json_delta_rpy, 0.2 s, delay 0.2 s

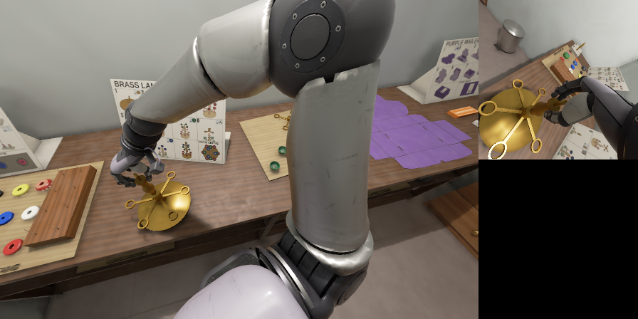R 423 83 183, 0 0 -100, 27 96 0, 26, tips 12 20 104, 20 58 105, 5 58 105, -8 36 47. Base. Head -31 54. Camera 113 -38 557, 51 -30 -81, -51 -86 0

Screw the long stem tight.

{"arm": {"rotation": {"roll": 0.0, "pitch": -0.1, "yaw": 21.7}, "grip": 0.27, "thumb": {"thumb_x": 0.4, "thumb_y": 2.8, "thumb_z": 0.0}, "index": {"index_x": -0.5, "index_y": -1.1, "index_z": 0.0}, "middle": {"middle_x": 0.0, "middle_y": -1.4, "middle_z": 0.1}, "ring": {"ring_x": 0.0, "ring_y": -1.0, "ring_z": 4.0}}}
